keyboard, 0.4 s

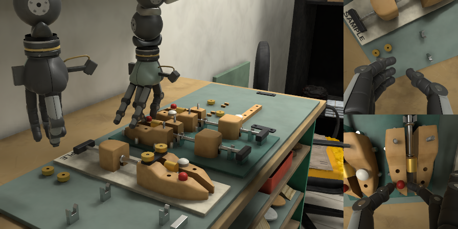R -59 350 961, 0 100 0, -54 0 -84, 23, tips 0 -21 145, 23 97 134, 0 20 147, -23 100 132. L -221 281 664, 0 100 0, 49 0 -87, 20, tips 0 19 145, 23 -18 147, 0 -18 147, -23 -18 147. Base. Camera 1320, 0 34 94, 100 -1 0

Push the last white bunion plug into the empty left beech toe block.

R> d4 r24 w2 q2 z10 thumb 0 -5 0 middle 0 5 0 L> x1
